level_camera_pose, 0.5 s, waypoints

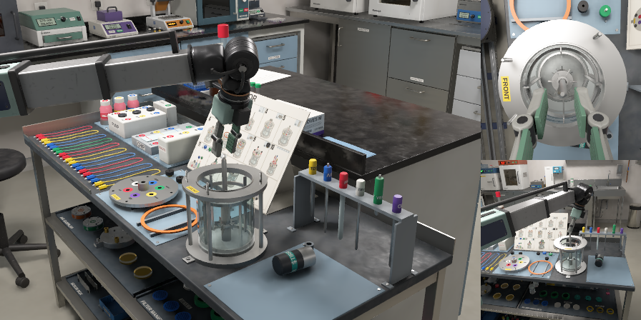R -45 458 1199, -19 95 26, 80 0 60, 28. Base. Camera 1501, -1 38 93, 100 2 0
R489615550481595526580500560028 B500500500

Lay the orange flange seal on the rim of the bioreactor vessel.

R465618558487598515576500565028
